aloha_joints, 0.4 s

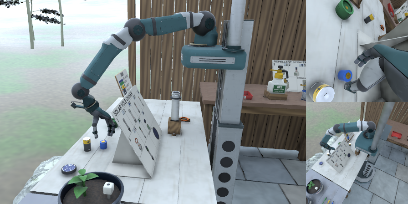R joints -28 89 53 69 150, 501 241 65, -10 29 -95, -60 -78 -17, 58, tips 15 10 124, 21 83 125, 4 84 125. Torso joints 890. Base. Camera 131 1201 561, 13 -94 -31, -99 -14 1
[-0.492, 1.554, 0.921, 1.196, 2.609, 0.61, 0.015, 0.010, 0.124, 0.021, 0.083, 0.125, 0.004, 0.084, 0.125, 0.890, 0.000, 0.000, 0.000]

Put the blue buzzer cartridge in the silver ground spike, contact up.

[-0.508, 1.675, 0.771, 1.225, 2.613, 0.61, 0.015, 0.010, 0.124, 0.021, 0.083, 0.125, 0.004, 0.084, 0.125, 0.890, 0.000, 0.000, 0.000]
